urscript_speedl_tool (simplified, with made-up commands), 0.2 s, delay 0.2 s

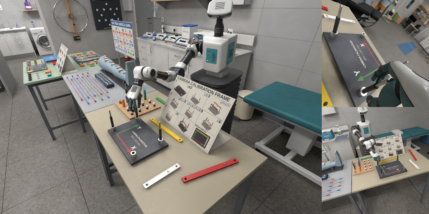R -169 554 915, -2 100 -2, -42 -2 -91, 36, tips 15 22 124, 23 72 125, 6 72 125, -10 40 66, -21 39 60. Base. Camera 1466, -2 52 86, 100 4 0

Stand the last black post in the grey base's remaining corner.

speedl(in_tool([-0.004, -0.001, -0.086, 0.00, 0.00, 0.00]), a=5)
rq_move(160)
set_thumb([0.000, 0.000, 0.000])
set_index([0.000, 0.000, 0.000])
set_middle([0.000, 0.000, 0.000])
set_ring([0.000, 0.000, 0.000])
set_little([0.000, 0.000, 0.000])
set_base([0.000, 0.000, 0.00])
